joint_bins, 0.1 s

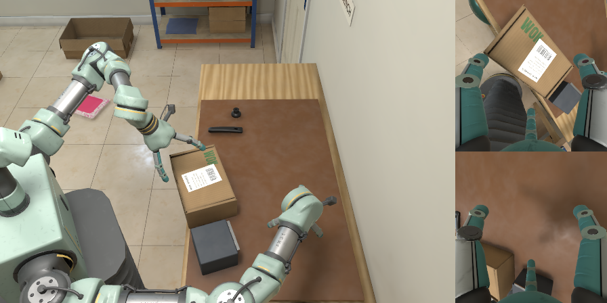R joints 91 35 -84 68 -106 80 -41, 684 -191 122, 31 37 -87, -56 -67 -49, 142, tips 0 -82 147, 71 41 147, -71 41 147. L joints 110 37 -86 129 -127 108 33, 444 114 210, 41 -8 -91, 82 -41 40, 142, tips 0 82 146, 71 -41 146, -71 -41 146. Torso joints 373. Base. Camera 239 -655 1077, 29 61 -74, 89 -45 -2

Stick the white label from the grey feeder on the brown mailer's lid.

128 128 128 128 128 128 128 255 128 128 128 128 128 128 128 128 128 118 125 122 134 113 129 148 255 128 128 128 128 128 128 128 128 128 128 128 128 128
